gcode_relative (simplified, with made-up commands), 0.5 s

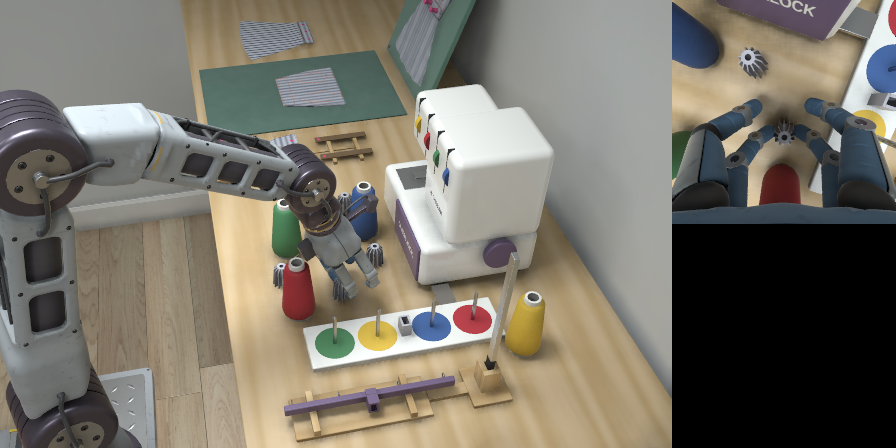R 769 163 40, 31 11 -94, 33 -94 0, 46, tips 18 -32 147, 18 31 147, -18 19 150, -18 -19 150. Camera 560 -707 944, 16 73 -66, 98 -21 -1

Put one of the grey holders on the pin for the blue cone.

G91 G1 X20.3 Y-19.6 Z38.3 A-0.1 B0.0 C-2.4 S46.0
